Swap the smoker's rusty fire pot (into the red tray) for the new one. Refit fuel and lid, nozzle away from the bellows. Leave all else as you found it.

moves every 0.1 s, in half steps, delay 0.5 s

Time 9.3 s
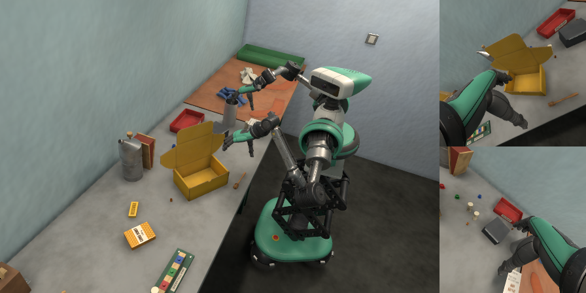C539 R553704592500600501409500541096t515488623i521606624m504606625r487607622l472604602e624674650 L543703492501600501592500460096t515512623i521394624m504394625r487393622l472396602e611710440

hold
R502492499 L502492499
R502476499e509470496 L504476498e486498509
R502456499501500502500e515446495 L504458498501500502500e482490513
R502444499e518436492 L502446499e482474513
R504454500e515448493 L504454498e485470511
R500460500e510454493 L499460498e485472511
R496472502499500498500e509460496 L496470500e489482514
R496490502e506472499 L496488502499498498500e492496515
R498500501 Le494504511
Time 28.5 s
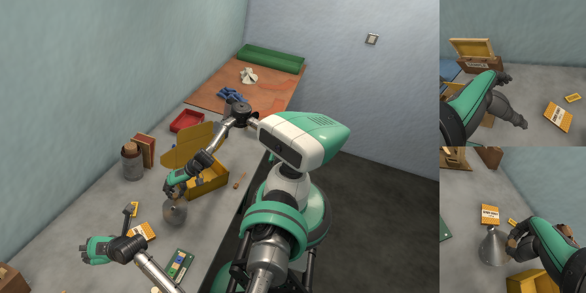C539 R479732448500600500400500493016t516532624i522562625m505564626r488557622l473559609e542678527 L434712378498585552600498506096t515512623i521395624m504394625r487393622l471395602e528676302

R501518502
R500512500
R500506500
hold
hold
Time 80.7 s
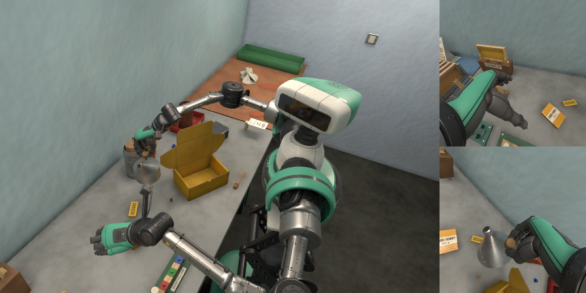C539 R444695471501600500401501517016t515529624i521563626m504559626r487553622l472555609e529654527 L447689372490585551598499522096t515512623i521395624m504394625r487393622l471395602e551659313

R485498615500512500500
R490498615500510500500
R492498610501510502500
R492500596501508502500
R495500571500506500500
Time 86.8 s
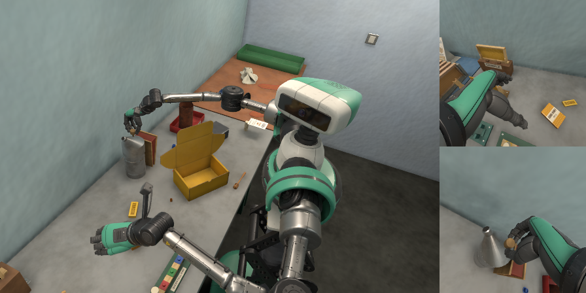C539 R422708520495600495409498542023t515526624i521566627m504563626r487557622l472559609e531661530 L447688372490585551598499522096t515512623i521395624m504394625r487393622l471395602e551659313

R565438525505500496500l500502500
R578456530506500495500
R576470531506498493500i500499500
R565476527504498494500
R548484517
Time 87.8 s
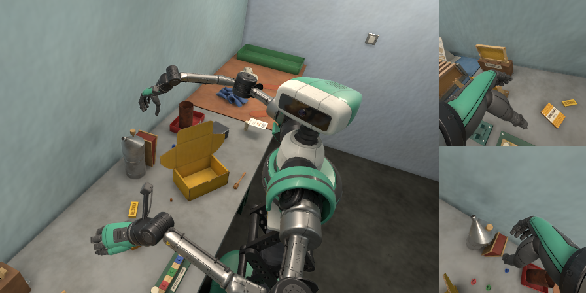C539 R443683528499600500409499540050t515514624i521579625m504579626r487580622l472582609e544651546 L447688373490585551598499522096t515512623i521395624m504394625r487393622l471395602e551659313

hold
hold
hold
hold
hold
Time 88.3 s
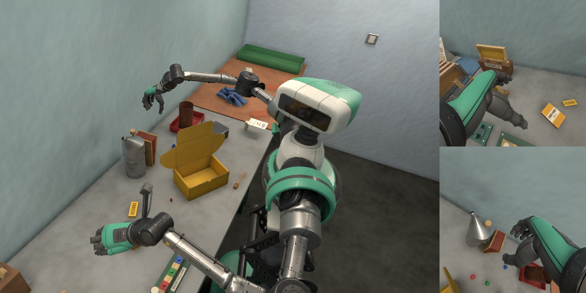C539 R445683529500600500409500541050t515514624i521579625m504579626r487580622l472582609e547651548 L447689372490585551598499522096t515512623i521395624m504394625r487393622l471395602e551659313

hold
hold
hold
hold
hold
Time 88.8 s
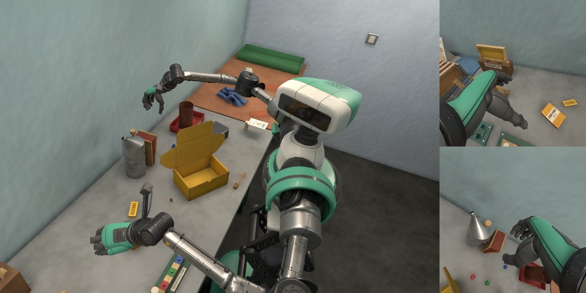C539 R445683529500600500409500541050t515514624i521579625m504579626r487580622l472582609e547651548 L447688372490585551598499522096t515512623i521395624m504394625r487393622l471395602e551659313

hold
hold
hold
hold
hold
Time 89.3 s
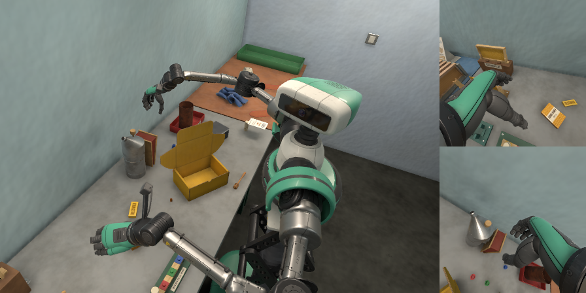C539 R445683529500600500409500541050t515514624i521579625m504579626r487580622l472582609e547651548 L447688372490585551598499522096t515512623i521395624m504394625r487393622l471395602e551659313

done
